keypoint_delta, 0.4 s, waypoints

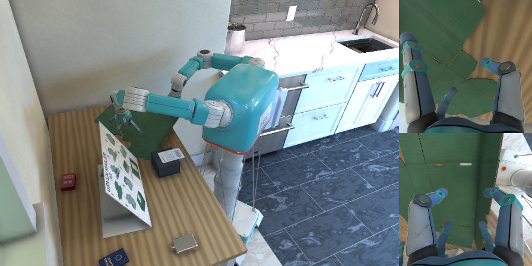R -95 964 1418, -19 98 6, 44 14 -89, 85, tips 0 -50 124, 50 0 123, 0 48 124, -48 0 123. L -323 987 1263, 6 99 13, -39 14 -91, 63, tips 0 44 123, 95 0 110, 0 -32 114, -96 0 108. Base. Camera 1870, 4 62 79, 100 -7 0

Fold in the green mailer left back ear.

R432498524523517518557493457t500485499i516500501m500518500r482500500 L497506496512496526487502479t500483488i502500499m500512498r500500500 B500500500
